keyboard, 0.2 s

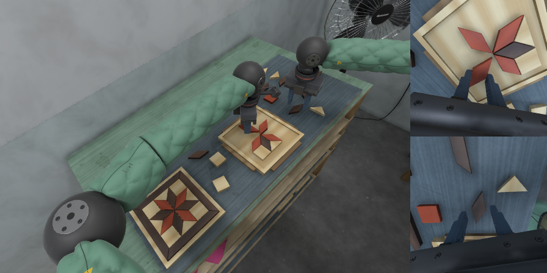R 265 612 588, 0 100 0, 81 0 -58, 45. L 68 601 490, 0 100 0, -6 0 -100, 28. Camera 668, -10 79 60, 99 13 0

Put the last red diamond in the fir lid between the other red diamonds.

R> f6 L> f7 x9
